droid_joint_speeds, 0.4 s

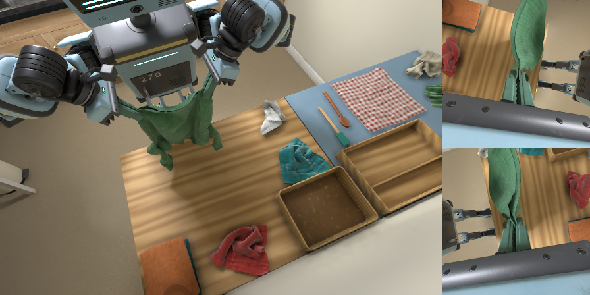R joints 135 34 -73 86 123 -93 -25, 482 -96 1267, 0 50 -86, 100 -1 0, 3. L joints 131 32 -66 84 119 -97 -25, 486 97 1265, -1 -50 -87, -100 0 1, 3. Torso joints 435. Base. Camera 890 6 1704, -45 13 -88, 37 93 -5

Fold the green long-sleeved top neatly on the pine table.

[-0.01, -0.01, -0.01, -0.03, 0.00, 0.00, -0.02, 0.95, -0.01, -0.01, -0.01, -0.03, -0.01, 0.00, -0.02, 0.95, 0.000, 0.003, 0.000, 0.000]
